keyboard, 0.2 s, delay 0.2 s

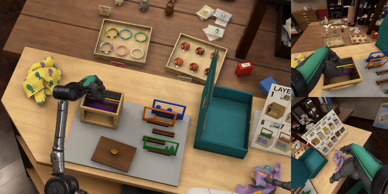R 575 1395 613, -39 65 65, 92 31 24, 96, tips 15 -12 123, 21 106 124, 4 106 125, -13 107 122, -28 104 102. L -30 1529 1000, 56 83 -2, -7 2 -100, 7, tips 15 -31 125, 16 -62 125, 6 -44 73, -10 -40 66, -22 -40 59. Base. Camera 1694, 7 84 54, 100 -9 0

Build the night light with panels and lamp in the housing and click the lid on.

L> d44 f5 w8 e1 l2 z2
